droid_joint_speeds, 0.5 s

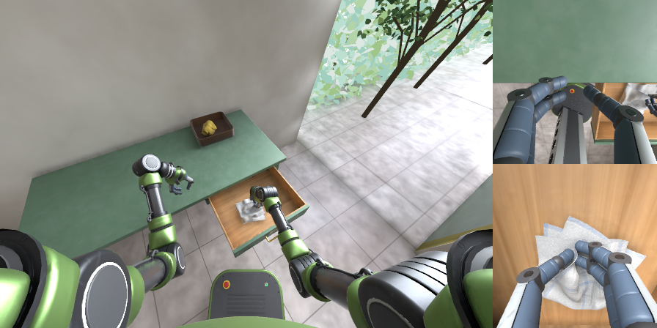R joints -17 6 78 17 -47 153, 532 -57 710, -1 0 -100, -80 -60 1, 0, tips 0 -9 146, 12 9 147, -12 6 147. L joints 21 11 107 43 -109 112, 511 308 921, 0 0 -100, 42 -91 0, 23, tips 0 21 145, 12 -19 147, -12 -19 147. Torso joints 637. Base. Head 0 52. Camera 109 1 1636, 61 0 -79, 0 -100 0

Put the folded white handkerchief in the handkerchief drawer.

[0.00, -0.01, 0.04, 0.00, -0.03, 0.00, 1.00, 0.000, 0.021, -0.009, 0.000, -0.019, -0.007, 0.000, -0.019, -0.008, 0.00, 0.00, 0.00, 0.00, 0.00, 0.00, 0.82, 0.000, 0.000, 0.000, 0.000, 0.000, 0.000, 0.000, 0.000, 0.000, 0.000, 0.000, 0.000, 0.000, 0.00, 0.00]
